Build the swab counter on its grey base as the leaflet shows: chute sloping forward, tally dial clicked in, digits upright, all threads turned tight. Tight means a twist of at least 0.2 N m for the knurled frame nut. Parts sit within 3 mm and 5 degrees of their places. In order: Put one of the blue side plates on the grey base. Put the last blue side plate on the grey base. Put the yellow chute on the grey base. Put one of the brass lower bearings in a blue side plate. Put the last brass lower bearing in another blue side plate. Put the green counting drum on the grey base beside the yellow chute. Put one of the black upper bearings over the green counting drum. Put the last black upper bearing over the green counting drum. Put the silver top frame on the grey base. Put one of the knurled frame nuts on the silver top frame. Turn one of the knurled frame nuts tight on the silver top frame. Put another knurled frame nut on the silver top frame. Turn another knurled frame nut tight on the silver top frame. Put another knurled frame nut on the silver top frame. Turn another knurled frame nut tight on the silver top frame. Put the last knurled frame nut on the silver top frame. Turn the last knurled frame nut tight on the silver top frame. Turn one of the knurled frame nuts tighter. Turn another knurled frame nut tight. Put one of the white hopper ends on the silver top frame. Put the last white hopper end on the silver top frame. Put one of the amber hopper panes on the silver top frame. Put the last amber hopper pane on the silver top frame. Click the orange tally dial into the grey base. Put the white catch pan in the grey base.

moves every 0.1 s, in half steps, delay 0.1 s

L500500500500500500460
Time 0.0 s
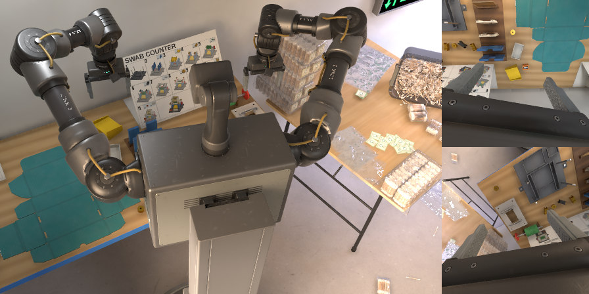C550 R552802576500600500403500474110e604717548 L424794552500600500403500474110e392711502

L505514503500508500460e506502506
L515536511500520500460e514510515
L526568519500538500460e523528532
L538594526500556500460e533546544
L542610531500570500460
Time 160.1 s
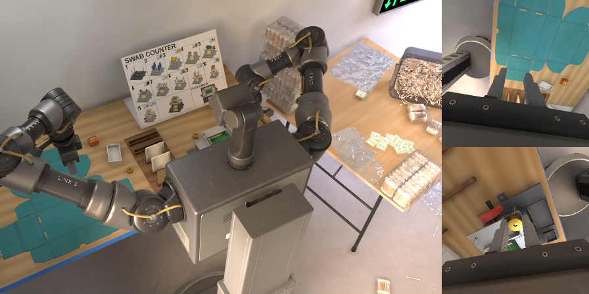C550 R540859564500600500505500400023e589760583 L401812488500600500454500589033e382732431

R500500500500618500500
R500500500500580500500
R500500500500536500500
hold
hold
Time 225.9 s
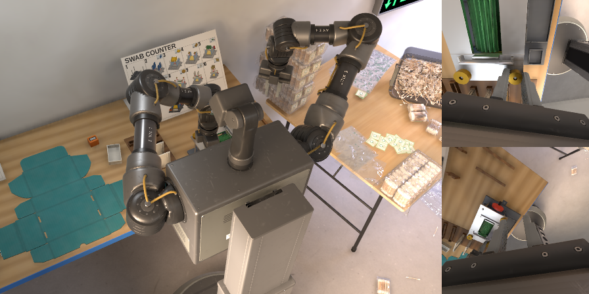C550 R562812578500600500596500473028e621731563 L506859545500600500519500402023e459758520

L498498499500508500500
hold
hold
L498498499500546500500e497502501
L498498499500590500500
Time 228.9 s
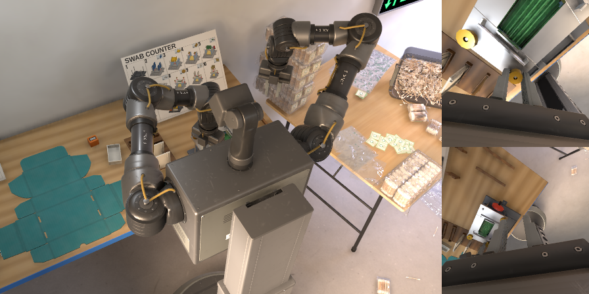C550 R562812578500600500596500473028e621731563 L506859544500600500584500446023e455766521

hold
hold
L498500499500548500504
L498500499500592500500
L498500499500618500500
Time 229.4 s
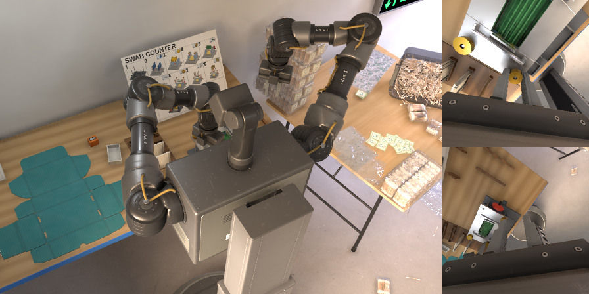C550 R562812578500600500596500473028e621731563 L506859544500600500565500424023e456764521

L500500500500612500500
L500500500500574500504
L500500500500534500500
hold
hold
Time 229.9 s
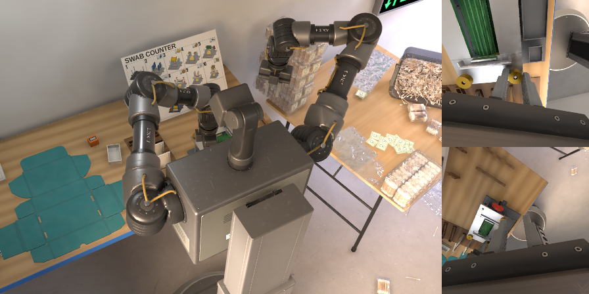C550 R562812578500600500596500473028e621731563 L506859544500600500517500402024e458760520

L500498500500500500510
L500498500500500500505
L498496499
L497478498500498500500
L486458497500492500500
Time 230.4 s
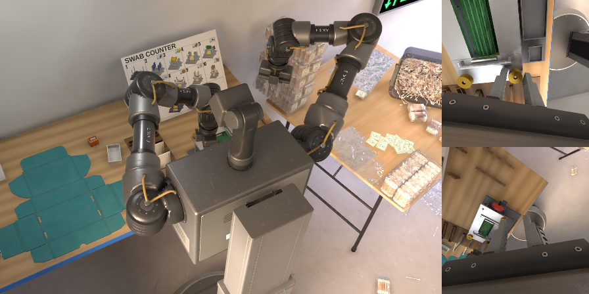C550 R562812578500600500596500473028e621731563 L506857544500600500518500402029e457759520

L459458491500474500500
L430476486500454500500
L409510483500440500500
L402536481500438500500
L418544483500450500500
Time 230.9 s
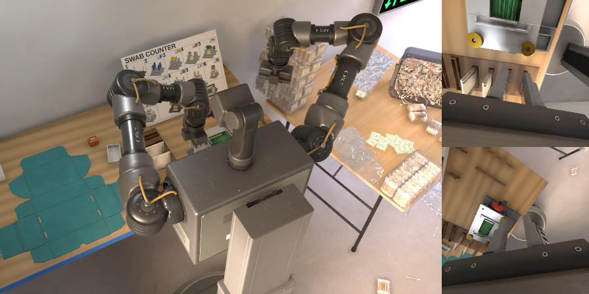C550 R562812578500600500596500473028e621731563 L489855541500600500553500415029e440759517

L445534487500470500500
L473520494500486500500
hold
hold
hold
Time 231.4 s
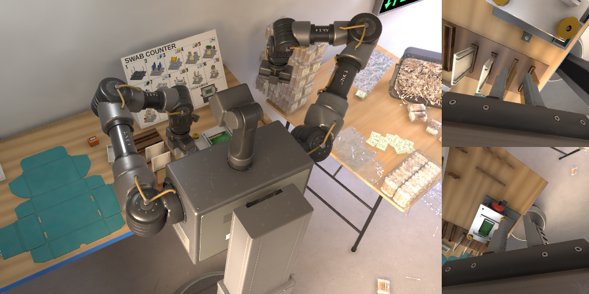C550 R563812578500600500596500473028e621731563 L482860540500600500564500424029e433763515

hold
B496500500
B485500500
B470500500
B456500498
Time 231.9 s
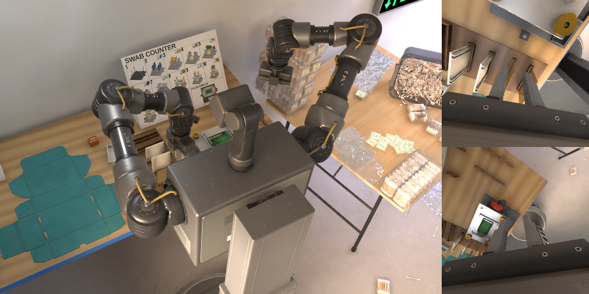C550 R564813574501600500596499474028e623731558 L484860535501600500565499424029e436763509

L504494489 B447500498
B443500498
B445500499
B454500499
B465500500
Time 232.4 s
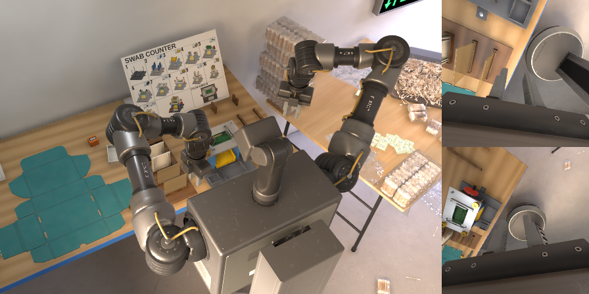C550 R579812548500600501596500473028e637731534 L499859509500600501565500424029e450763485

B482500500
hold
hold
hold
hold
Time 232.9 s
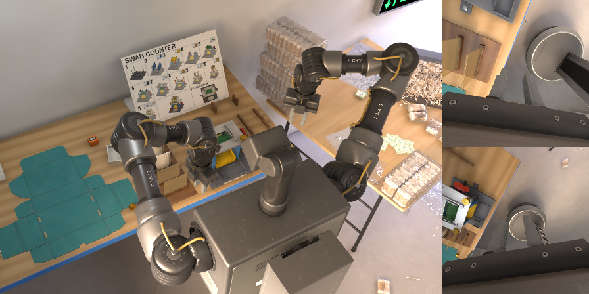C550 R581813545500600500596500473028e639731530 L501860507500600500564500423029e452763481

hold
hold
hold
hold
hold
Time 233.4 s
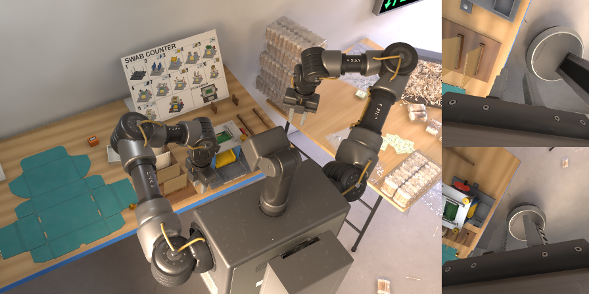C550 R581812544500600500596500473028e639731530 L500860506500600500565500424029e452763481

hold
L497500498502498501509
L479506497505486503500
L459512495512472507500
L437518494520454509500
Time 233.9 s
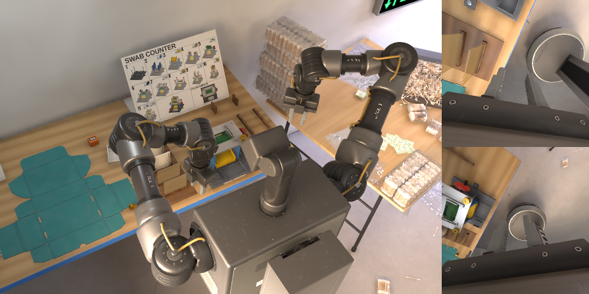C550 R581812544500600500596500473028e639731530 L497861505498600504571504430038e449763480

L424522491528442511500
L416522489533436512500
L416522489536434509500
L415522491538436506500
L417522492540436502500
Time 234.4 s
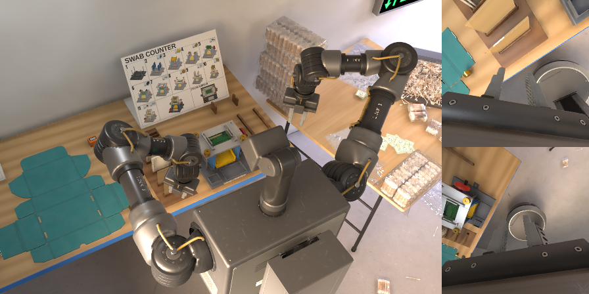C550 R581812544500600500596500473028e639731530 L477866503482595526595524480038e439768476

L417520492542438499500e479508488
L417520492543438497500e491506495
L415518491545440493500e489512496
L416520489549442491500
L417522488547450490500
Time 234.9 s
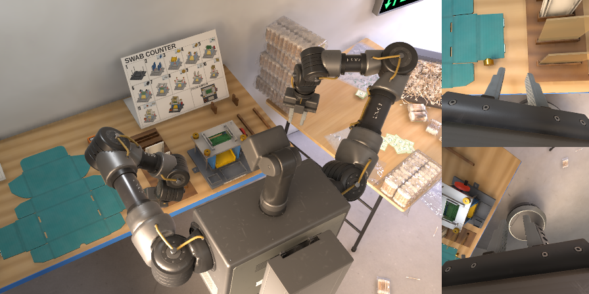C550 R581812544500600500596500473028e639731530 L456871501466582546591516538038e434773473

L423522486541458489500
L435520488527472493500
L452518491515484497500e458536469
L472510496507494499500e470520476
L489504499e486510485
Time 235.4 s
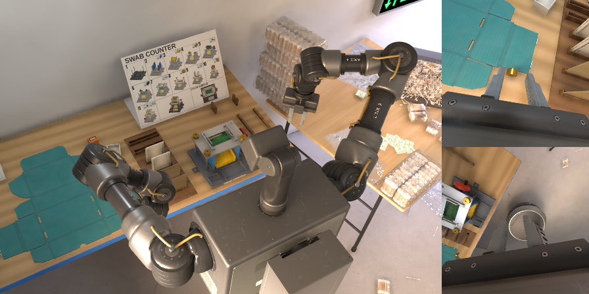C550 R581812544500600500596500473028e639731530 L442876498459573555581500559038e425782466

hold
L500500500
hold
hold
L496518502
L493536508e482534478
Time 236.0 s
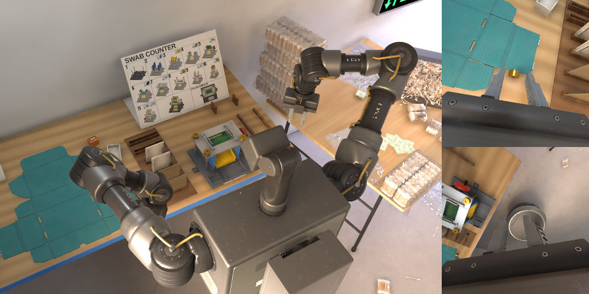C550 R581812544500600500596500473028e639731530 L441876499460573555581500559038e424783465

L492542509e475542472
L494534510e475538472
L496522507e482528476
L498514503e484522479
L499506502
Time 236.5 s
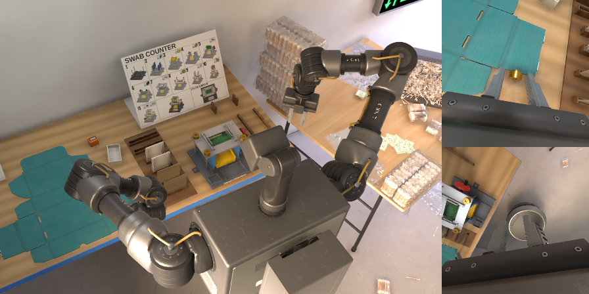C550 R581812544500600500596500473028e639731530 L440884501459573555581500559038e419791460

hold
hold
hold
L500498500500498500482
Le497512494
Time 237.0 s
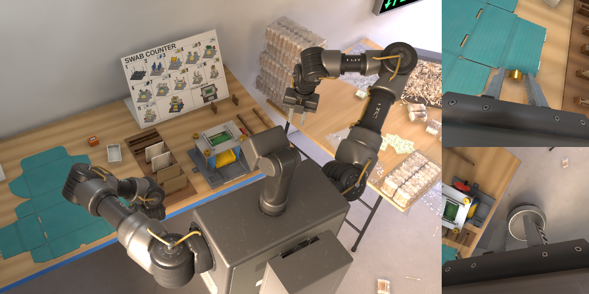C550 R581812544500600500596500473028e639731530 L440885501459573555580500559038e418792459

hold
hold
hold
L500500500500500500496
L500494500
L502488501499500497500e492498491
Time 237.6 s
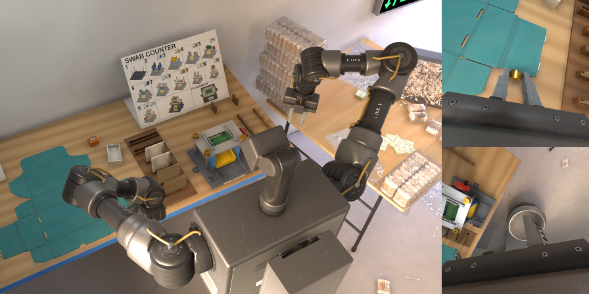C550 R581812544500600500596500473028e639731530 L440885501459573555580500560023e418793458

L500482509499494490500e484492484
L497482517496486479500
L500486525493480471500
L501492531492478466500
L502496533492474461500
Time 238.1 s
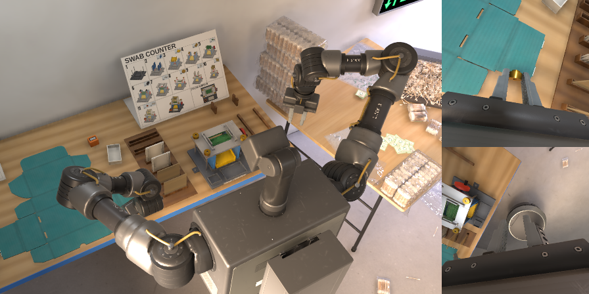C550 R581812544500600500596500473028e639731530 L440881505465580549573491568024e413789454

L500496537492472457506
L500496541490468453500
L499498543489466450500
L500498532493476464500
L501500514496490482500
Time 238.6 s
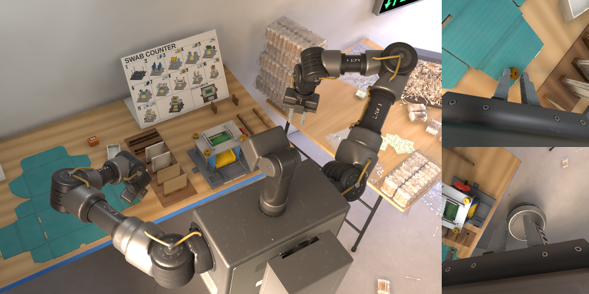C550 R581812544500600500596500473028e639731530 L439881514487593535546474585020e410788450

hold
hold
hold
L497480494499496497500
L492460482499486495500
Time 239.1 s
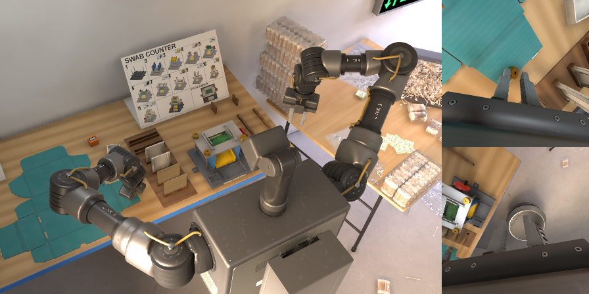C550 R581812544500600500596500473028e639731530 L440881515491593534543473586020e409788449

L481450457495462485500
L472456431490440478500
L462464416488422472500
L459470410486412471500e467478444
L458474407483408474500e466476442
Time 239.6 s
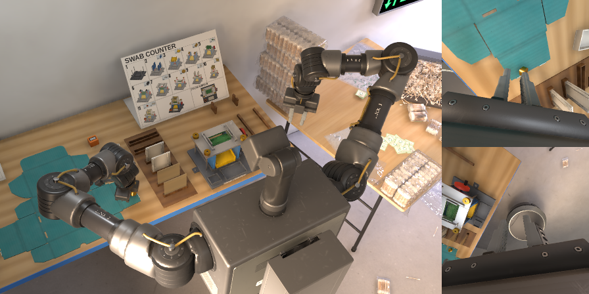C550 R581812544500600500596500473028e639731530 L434870501493597525497475597020e402782438

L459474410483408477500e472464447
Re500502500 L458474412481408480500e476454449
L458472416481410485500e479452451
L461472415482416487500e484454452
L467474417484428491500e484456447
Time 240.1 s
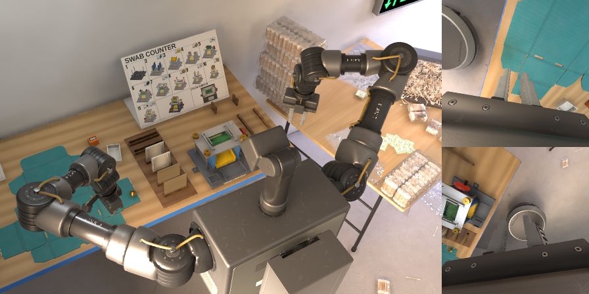C550 R581812544500600500596500473028e639731530 L423863480498600507426493567020e396772425

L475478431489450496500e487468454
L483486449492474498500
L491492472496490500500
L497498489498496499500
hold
